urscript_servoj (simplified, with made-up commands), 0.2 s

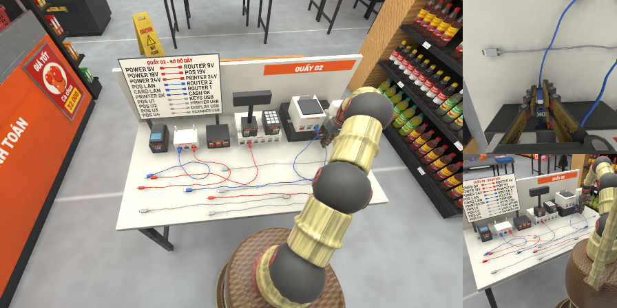R joints 52 49 20 61 3 47 -38, 505 -587 852, 5 -2 -100, 26 96 0, 14. Torso joints 253. Base. Camera 45 157 1735, 54 -21 -82, -36 -93 0
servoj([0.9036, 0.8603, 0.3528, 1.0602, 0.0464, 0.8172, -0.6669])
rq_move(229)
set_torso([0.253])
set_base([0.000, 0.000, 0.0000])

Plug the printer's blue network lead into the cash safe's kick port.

servoj([0.8927, 0.8999, 0.3346, 1.0178, 0.0445, 0.8381, -0.6540])
rq_move(255)
